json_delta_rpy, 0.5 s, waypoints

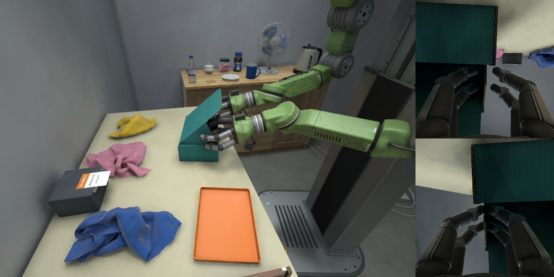R 486 -128 830, 95 -3 -30, 3 100 1, 0, tips 18 -6 146, 18 6 146, -18 7 146, -18 -6 146. L 489 59 830, 95 -1 -30, 1 100 -1, 24, tips 18 21 147, 18 -19 147, -18 -19 147, -18 19 146. Base. Camera 473 572 1179, 2 -82 -57, -100 -2 0

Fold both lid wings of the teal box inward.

{"right": {"position": {"x": 0.0, "y": 0.0, "z": -0.1}, "rotation": {"roll": 0.1, "pitch": -0.2, "yaw": 0.0}, "thumb": {"thumb_x": 0.0, "thumb_y": 18.6, "thumb_z": -10.8}, "index": {"index_x": 0.0, "index_y": -28.0, "index_z": -17.0}, "middle": {"middle_x": 0.0, "middle_y": -30.7, "middle_z": -19.4}, "ring": {"ring_x": 0.0, "ring_y": 30.6, "ring_z": -19.6}}, "left": {"position": {"x": -3.8, "y": 0.6, "z": 1.4}, "thumb": {"thumb_x": 0.0, "thumb_y": 0.1, "thumb_z": 0.2}, "index": {"index_x": 0.0, "index_y": -0.2, "index_z": 0.0}, "middle": {"middle_x": 0.0, "middle_y": -0.4, "middle_z": 0.3}, "ring": {"ring_x": 0.0, "ring_y": 1.4, "ring_z": -0.4}}}
